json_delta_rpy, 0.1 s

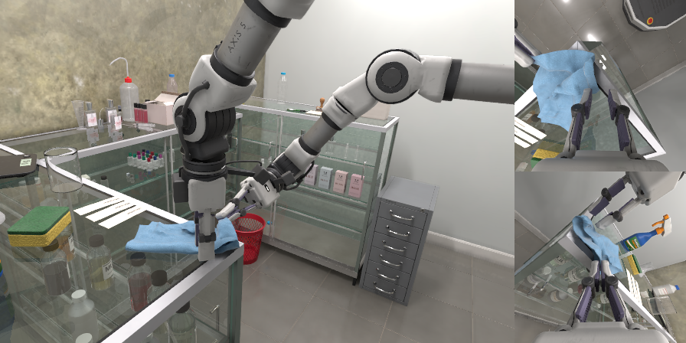R 666 34 1021, 5 97 -24, 54 17 82, 2. L 610 148 1037, 4 -3 -100, -82 57 -5, 28. Camera 275 469 1346, 55 -75 -36, -79 -61 5

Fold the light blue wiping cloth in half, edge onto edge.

{"right": {"grip": 0.00}, "left": {"position": {"x": 0.1, "y": 0.3, "z": -4.6}}}
